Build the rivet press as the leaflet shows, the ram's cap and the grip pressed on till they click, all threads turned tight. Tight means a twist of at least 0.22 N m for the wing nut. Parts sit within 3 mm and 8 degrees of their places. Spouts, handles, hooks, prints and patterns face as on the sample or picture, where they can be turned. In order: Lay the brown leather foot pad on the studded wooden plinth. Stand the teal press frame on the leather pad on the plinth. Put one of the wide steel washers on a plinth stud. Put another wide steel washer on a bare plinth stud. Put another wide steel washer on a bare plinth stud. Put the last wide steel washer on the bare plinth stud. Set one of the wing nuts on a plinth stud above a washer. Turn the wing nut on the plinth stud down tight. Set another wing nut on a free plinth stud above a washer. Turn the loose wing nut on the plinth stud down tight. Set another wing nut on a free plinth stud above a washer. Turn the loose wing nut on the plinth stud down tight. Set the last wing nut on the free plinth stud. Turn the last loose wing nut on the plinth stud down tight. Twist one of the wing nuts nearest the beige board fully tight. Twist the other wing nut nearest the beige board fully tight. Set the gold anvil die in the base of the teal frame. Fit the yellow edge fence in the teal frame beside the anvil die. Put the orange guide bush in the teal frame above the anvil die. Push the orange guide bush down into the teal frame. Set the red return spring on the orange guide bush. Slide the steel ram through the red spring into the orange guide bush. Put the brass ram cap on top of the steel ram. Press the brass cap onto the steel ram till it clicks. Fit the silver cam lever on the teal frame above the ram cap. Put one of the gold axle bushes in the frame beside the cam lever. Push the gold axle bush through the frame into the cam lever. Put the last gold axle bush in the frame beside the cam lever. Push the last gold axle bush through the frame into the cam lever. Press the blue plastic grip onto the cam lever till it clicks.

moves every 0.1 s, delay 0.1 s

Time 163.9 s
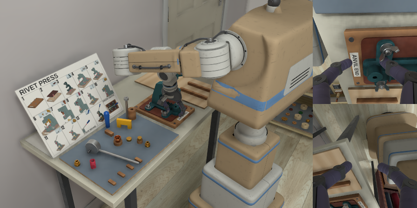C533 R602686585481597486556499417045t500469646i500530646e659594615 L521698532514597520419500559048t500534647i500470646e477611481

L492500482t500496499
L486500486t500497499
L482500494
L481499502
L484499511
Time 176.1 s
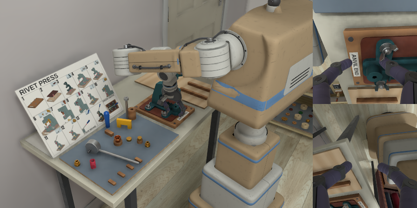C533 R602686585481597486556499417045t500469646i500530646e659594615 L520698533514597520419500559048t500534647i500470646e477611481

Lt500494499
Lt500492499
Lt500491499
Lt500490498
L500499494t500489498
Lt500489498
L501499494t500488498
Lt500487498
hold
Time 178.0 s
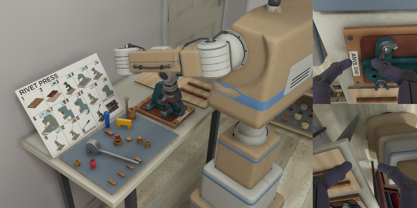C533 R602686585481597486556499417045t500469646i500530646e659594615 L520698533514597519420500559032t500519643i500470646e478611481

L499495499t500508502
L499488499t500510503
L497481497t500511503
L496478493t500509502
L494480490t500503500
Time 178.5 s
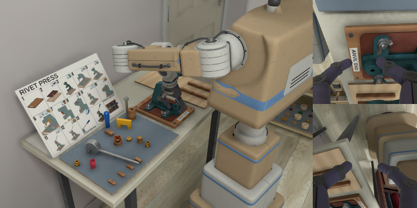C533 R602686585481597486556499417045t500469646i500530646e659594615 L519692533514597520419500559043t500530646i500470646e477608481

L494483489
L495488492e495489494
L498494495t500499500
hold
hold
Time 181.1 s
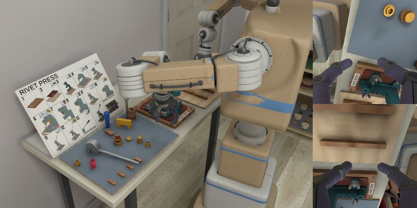C533 R548688579487597480581499441045t500469646i500530646e592595625 L509687502507597523404500528044t500531646i500470646e486602438

R441501490e456501472
R441501490501501502500e456504468
R442502490e459504464
R448502492
R456502493
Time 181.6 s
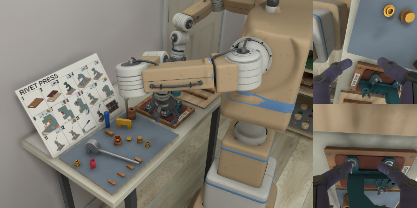C533 R516690574487597480581499441045t500469646i500530646e569596609 L509687501507597523404500528044t500531646i500470646e486602438

R471507495
R485511498
R496509501
hold
hold
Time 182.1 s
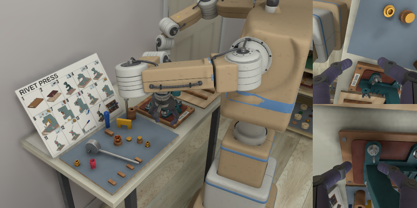C533 R502694571486597481581500441045t500469646i500530646e559600597 L509687501507597523404500528044t500531646i500470646e486602438

hold
R501498499
hold
R501501500
R501507501
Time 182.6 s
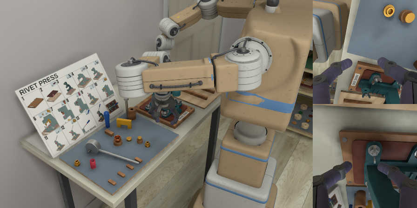C533 R502694571486597481581500441045t500469646i500530646e559600597 L509687501507597523404500528044t500531646i500470646e486602438

R500510501
R499508501
R499504501
hold
hold
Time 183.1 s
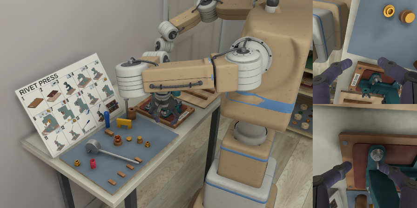C533 R501698572486597481581500441046t500469646i500531646e559602595 L509687501507597523404500528044t500531646i500470646e486602438

Ri500498500
hold
Ri500497500
hold
R502499501
Ri500496500
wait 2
R499499501
R496499501
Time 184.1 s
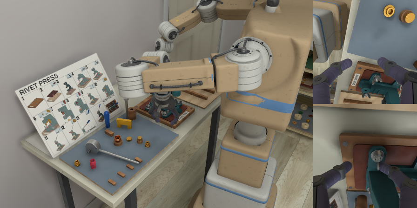C533 R501698572486597481581500441046t500469646i500531647e559603595 L509687501507597523404500528044t500531646i500470646e486602438

R496498501i500495499
R496498502i500492499
R495499502
R496499502i500488498
R497499501500500501500i500485498
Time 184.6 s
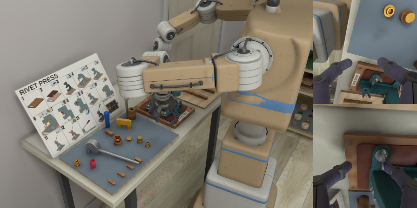C533 R499698573486597481581500441053t500469646i500538647e557603592 L509686501507597523404500528044t500531646i500470646e486602438

Ri500483498
Ri500481497
Ri500480497
Ri500479496
R498498501i500477496
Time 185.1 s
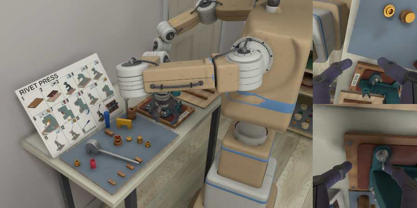C533 R499698573486597480581499441052t500469646i500538647e557603592 L509687501507597523404500528044t500531646i500470646e486602438

Ri500476496
R498498501i500476495
R498498502i500475495
R497497503i500475495
R496496505i500474494
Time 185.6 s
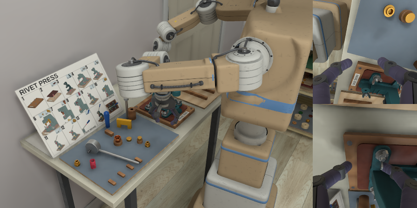C533 R499698573487597480581499441050t500469646i500535647e557603592 L509687501507597523404500528044t500531646i500470646e486602438

R495497505i500473494
R494497505i500472493
R495497506i500471493
R495497506i500470492
Ri500468492
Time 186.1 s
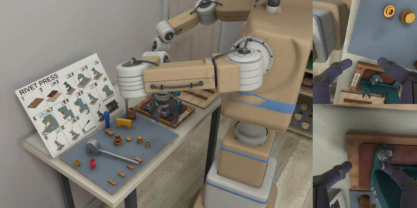C533 R498698574487597480581499441051t500469646i500537647e556604591 L509686501507597523404500528044t500531646i500470646e486602438

Ri500467491
Ri500466490
Ri500465490
R497497503i500464489
R501496499i500463488
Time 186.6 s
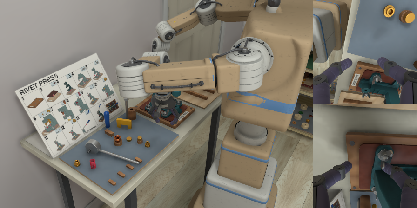C533 R498698574487597480581499441051t500469646i500536647e556604590 L509687501507597523404500528044t500531646i500470646e486602438

R503496497i500463488
Ri500466488
hold
Ri500471489
Ri500472489
R499492502
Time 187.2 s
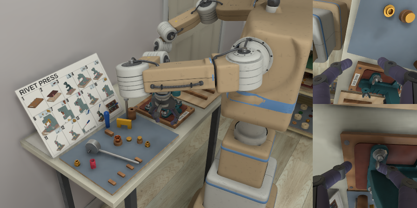C533 R500698572487597480581499441042t500469646i500527646e557603593 L509687501507597523404500528044t500531646i500470646e486602438

R503485500i500473489
R509478499i500475490
R515472499499501500500i500478491
R521475496496501500500i500497499
R524484490493502501500i500520507
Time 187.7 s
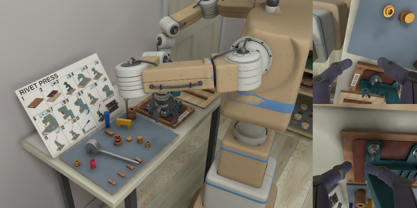C533 R502692572485597481581500441023t500469646i500508640e561598599 L509687501507597523404500528044t500531646i500470646e486602438

R530493483494502502500i500524508
R536500473498501503500i500520505
R540504467503500502500i500511502
R538506466505498499500i500505501e495502495
R530508472504497496500
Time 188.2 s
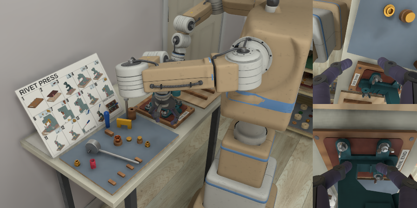C533 R519688561481595477579501439043t500469646i500528646e570599610 L509687501507597523404500528044t500531646i500470646e486602438

R519512482503498496500
R509512492
R504507497
hold
hold
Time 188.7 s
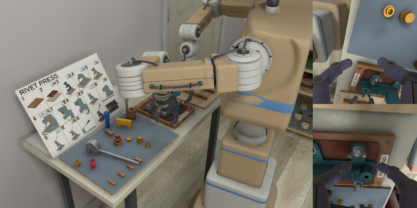C533 R528694553485597481580500441045t500469646i500530646e566601606 L509687501507597523404500528044t500531646i500470646e486602438

hold
R501504499
R502509498
R502509500
R503506501
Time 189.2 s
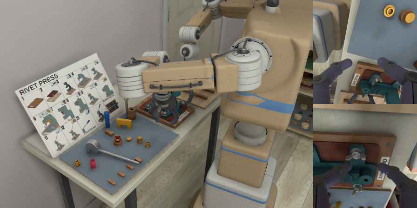C533 R528697553486597481581500441045t500469646i500530646e566603605 L509687501507597523404500528044t500531646i500470646e486602438

R502502501
R502500501
hold
hold
R502500503
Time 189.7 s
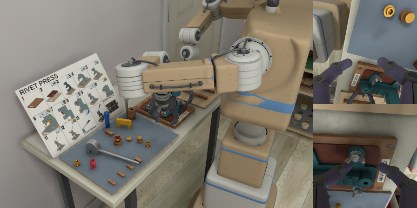C533 R528698553485597481581500441045t500469646i500530646e567604605 L509687501507597523404500528044t500531646i500470646e486602438

R502500505
R503500506
R503500507
R504500506t500499501
R504500506
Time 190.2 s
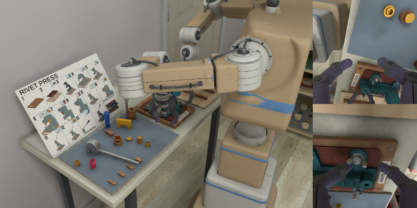C533 R528698555485597480581500441043t500471646i500530646e568604607 L509687501507597523404500528044t500531646i500470646e486602438

R504500505
hold
Rt500497500
hold
R504500504
R505500504
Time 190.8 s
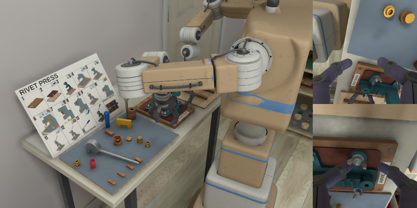C533 R529698555485597480581500441044t500470646i500530646e568604607 L509687501507597523404500528044t500531646i500470646e486602438

R505500505
R506500506
R506500506
Rt500499500
hold
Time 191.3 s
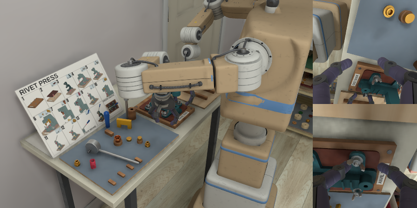C533 R530698555485597480581500442046t500468646i500530646e569604608 L509687501507597523404500528044t500531646i500470646e486602438

hold
R505500505
R506500505t500501500
hold
hold
Rt500503499
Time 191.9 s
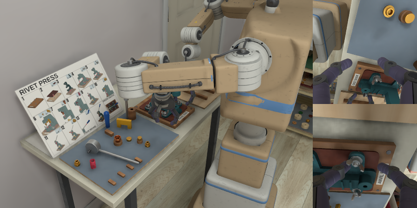C533 R530698555485597480581500442047t500467647i500530646e569604608 L509687501507597523404500528044t500531646i500470646e486602438

hold
R505500504
R501499502t500503499
R497498499t500504499
hold
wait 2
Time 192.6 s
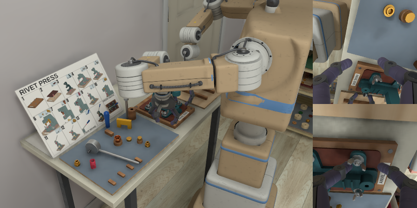C533 R529698555486597481581500441044t500470646i500530646e568604607 L509687501507597523404500528044t500531646i500470646e486602438

R501489500t500495500i500506500 L491501496504495499500t500495500i500505500
R502480501t500480500i500518500 L480503492509489498500
R506474506t500472499i500522500 L467505487515483497500t500495500i500505500
R512471513t500481500 L460507484518479498500t500499500i500501500
R519467520501500499500t500493500 L457508483518478500500t500491498i500513497
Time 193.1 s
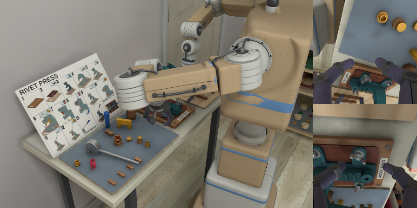C533 R530691557485597481580500441075t500453646i500544647e569600609 L501688499506593535401501515035t500526646i500474646e487606424

R526465525502500498500e522471519 L462508486517480501500t500498500i500502500
R528466526503500497500 L475510490512486501500t500491497i500513496
R527467525503500497500t500501500 L486511494507492501500t500503501i500496501
R522475520503499497500 L495508498
R515483514 L499502500501499501500
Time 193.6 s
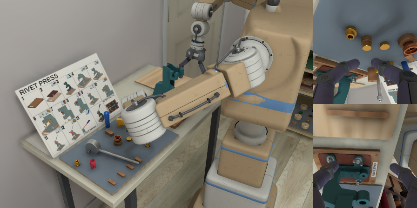C533 R542674569488598484580501440090t500446646i500553646e581586619 L484694493492582556401501486018t500519644i500484644e494613403

R508490507 Li500497501
hold
hold
hold
hold
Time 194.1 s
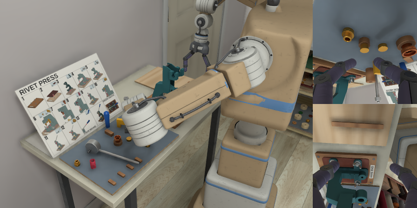C533 R545669573489598486581500441090t500447646i500553646e585583621 L484694493491582557401500485030t500523646i500477646e495613403

hold
L502498501
hold
L502499501
hold
hold
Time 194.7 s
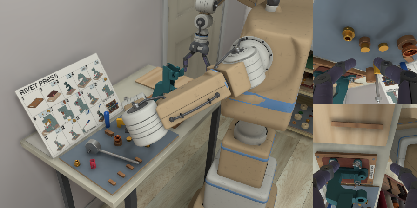C533 R545669573490598486581500441090t500447646i500553646e585583621 L484694493491582557401500485030t500523646i500477646e495613403

L501507499
L500515498
L500516499
L501513499
L501507500
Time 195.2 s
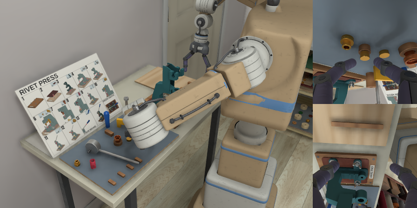C533 R545669573490598486581500441090t500447646i500553646e585583621 L484700493491582557401500485030t500523646i500477646e495616404

hold
hold
hold
Lt500495500i500504500
hold
Lt500495500i500504500
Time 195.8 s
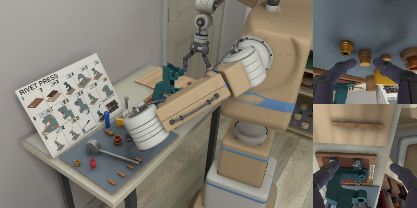C533 R545669573490598486581500441090t500447646i500553646e585583621 L484702493491582557401500485028t500523646i500478646e496617404

Lt500495500i500504500
Lt500495500i500504500
Lt500495500i500504500
Lt500500499i500505500
Lt500497499i500504499
Lt500492497i500511496
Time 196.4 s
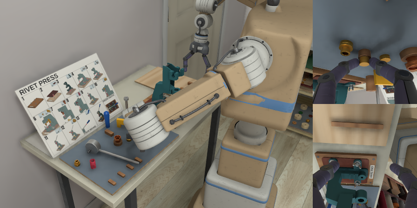C533 R545669573490598486581500441090t500447646i500553646e585583621 L484702493491582557401500485015t500515646i500483647e496617404

Lt500486494i500517492
Lt500486494i500518492
Li500519492
hold
hold
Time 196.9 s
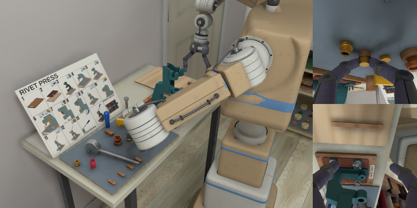C533 R545669573490598486581500441090t500447646i500553646e585583621 L484702493491582557401500485012t500514646i500485646e496617404

L503489501
L506480503500501500500
L516480512500503500500
L526485522500505500500
L537486530500507500500e489500527
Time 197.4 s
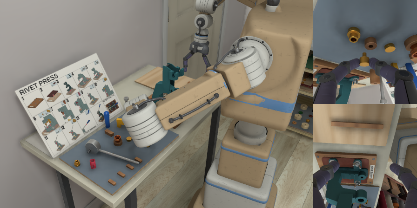C533 R545669572490598486581500441090t500447646i500553646e585583621 L488695497493582557401500487012t500514646i500485646e495615404

L542486534500508500500e489502535
L545485536499508500500e490503541
L545484537499508500500e492503545
L545485537500508500500e495501549
L545486537500508500500
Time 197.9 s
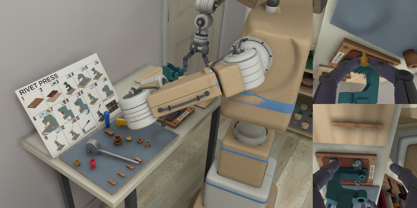C533 R545669573490598486581500441090t500447646i500553646e585583621 L510688515501582557400500502012t500514646i500485646e490617423

L536490537500507500500
L524494539500505500500
L511500541500503499500
L501505540
L497510528
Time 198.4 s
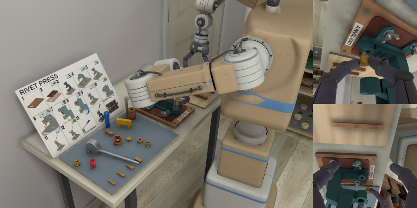C533 R546669573489598486581500441090t500447646i500553646e585583621 L523686537507582556401500511012t500514646i500485646e491617448

L498513513
L499509504
hold
hold
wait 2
L500499498500500501500
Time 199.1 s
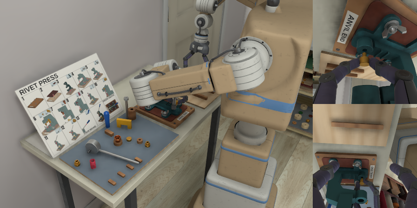C533 R546669573489598486581500441090t500447646i500553646e585583621 L522691543507582557401500511012t500514646i500485646e494620455

L499499497
hold
hold
hold
L501500499500500498500
L501502499500500497500
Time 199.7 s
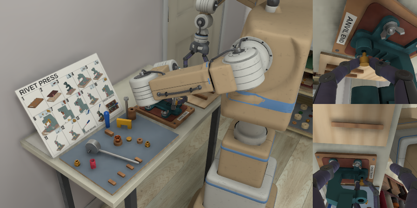C533 R546669573489598486581500441090t500447646i500553646e585583621 L522691543506582556401500511012t500514646i500485646e494620454

L500504499
L500504499
L501504499
L501505498
L500504498
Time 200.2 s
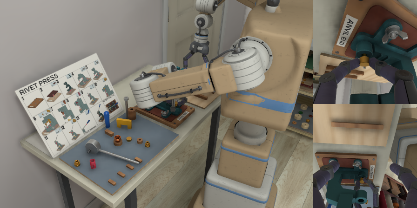C533 R546669573489598486581500441090t500447646i500553646e585583621 L522693543508582556401502511012t500514646i500485646e495622454

hold
hold
Lt500493498i500510497
Lt500499500i500501500
Lt500502500i500498500
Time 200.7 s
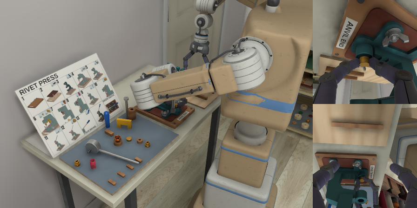C533 R546669573489598486581500441090t500447646i500553646e585583621 L522694543508582556401502511012t500514646i500485646e495622453

Lt500504499i500496500
Lt500506499i500493500
Lt500506500i500492501
Li500492501
Lt500501500i500497500
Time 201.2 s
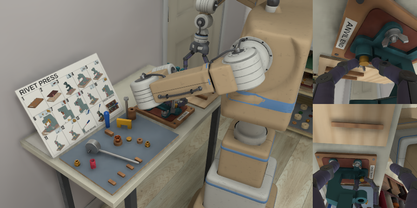C533 R546669573489598486581500441090t500447646i500553646e585583621 L522695543508582556401502511025t500521646i500480646e495622453

hold
Li500502500
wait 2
L501490495t500499500i500502499
L502481489t500494499i500508498
L504479475t500498500i500504499e489487483
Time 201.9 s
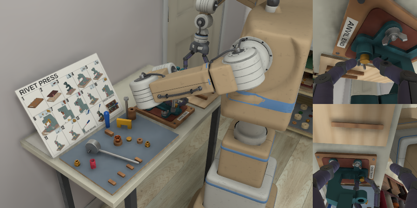C533 R546669573489598486581500441090t500447646i500553646e585583621 L522692542508582556401502511026t500522646i500479646e495622453

L506480462t500494498i500510497e487487472
L504485462500498499500t500502501i500497501
L499489468500495500500t500503501
L488495480499488500500
L476499489498479500500i500497501
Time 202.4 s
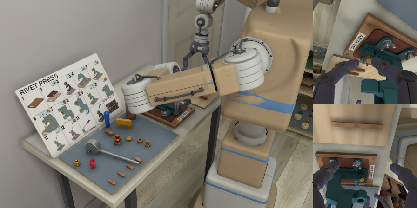C533 R546669573489598486581500441090t500447646i500553646e585583621 L523685525505582557400502505022t500520646i500481646e490617441

L467502494498472500500
L463502494498468500500
L460502493498466500500
L460502494498466500500
L460502495497466500500e502494525
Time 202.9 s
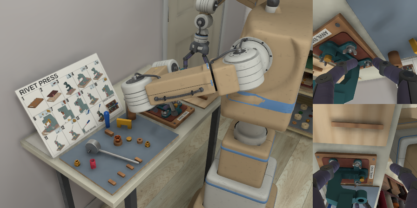C533 R545669573489598486581500441090t500447646i500553646e585583621 L503686521476584549412502453025t500521646i500480646e490616441

L460502495497465500500e503492529
L459502494498465500500e504485531
L460502494498465499500e504479532
L463501495498468499500e505478531
L466502495498472499500e507482528
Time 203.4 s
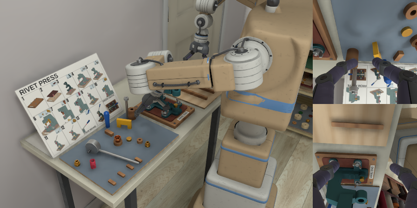C533 R545669573489598486581500441090t500447646i500553646e585583621 L481688518455586523456501410025t500521646i500480646e491610455

L477506496499481500500e507490521
L488509498500490500500e505499511
L496507498500496500500
hold
hold
